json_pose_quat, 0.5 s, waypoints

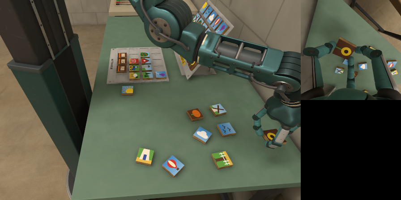R 604 -110 925, 0 -1 -100, -93 -38 0, 44, tips 0 -51 153, 17 10 153, -18 10 152. Base. Camera 338 -499 1378, -14 71 -69, 98 21 1
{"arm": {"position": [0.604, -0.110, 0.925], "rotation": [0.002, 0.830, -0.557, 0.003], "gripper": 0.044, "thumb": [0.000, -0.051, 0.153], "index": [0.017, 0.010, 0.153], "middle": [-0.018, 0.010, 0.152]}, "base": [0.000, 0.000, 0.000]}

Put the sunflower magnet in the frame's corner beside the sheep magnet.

{"arm": {"position": [0.475, 0.000, 0.910], "rotation": [-0.018, 0.951, -0.308, 0.016], "gripper": 0.029, "thumb": [0.000, -0.045, 0.153], "index": [0.014, 0.008, 0.152], "middle": [-0.017, 0.010, 0.152]}}
